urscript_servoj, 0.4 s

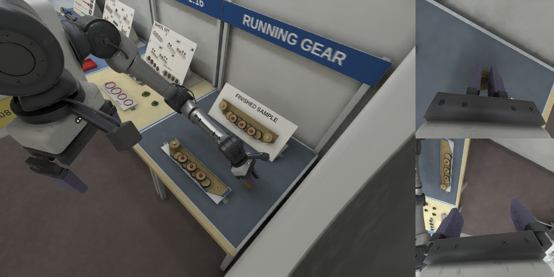R joints 110 13 -83 95 -70 95 54, 449 38 536, 2 6 -100, 51 -86 -5, 94. L joints 10 37 -11 88 16 -54 -148, 558 468 79, 64 22 -74, 31 -95 -1, 16. Torso joints 461. Base. Camera 696 24 799, -44 48 -76, 70 71 5
servoj([1.9121, 0.2279, -1.4505, 1.6621, -1.2278, 1.6650, 0.9471]) # right
rq_move(0) # right
servoj([0.1683, 0.6400, -0.1917, 1.5298, 0.2791, -0.9362, -2.5761]) # left
rq_move(211) # left
set_torso([0.461])
set_base([0.000, 0.000, 0.0000])

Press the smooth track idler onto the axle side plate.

servoj([0.0032, 0.6381, -0.2106, 1.8162, 0.2300, -1.0087, -2.5391]) # left
rq_move(255) # left
